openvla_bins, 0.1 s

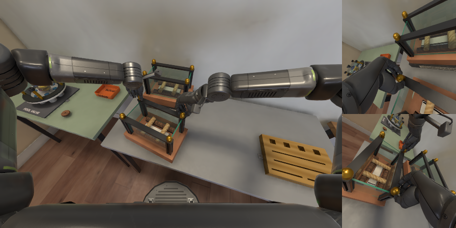R 60 -3 561, 0 63 78, -79 -48 39, 12, tips 13 33 123, 22 66 125, 4 55 124, -13 57 122, -28 59 109. L -163 -94 632, 0 62 78, 38 72 -57, 18, tips 16 -31 124, 21 -64 125, 3 -64 125, -13 -59 122, -28 -61 109. Base. Head 0 51. Camera 654, 0 -62 -79

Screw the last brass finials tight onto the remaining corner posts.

128 128 128 128 148 152 1 128 128 128 128 128 128 128 128 128 128 128 128 128 128 128 128 128 128 128 149 154 7 128 128 128 128 128 128 128 128 128 128 128 128 128 128 128 128 128 128 128 128
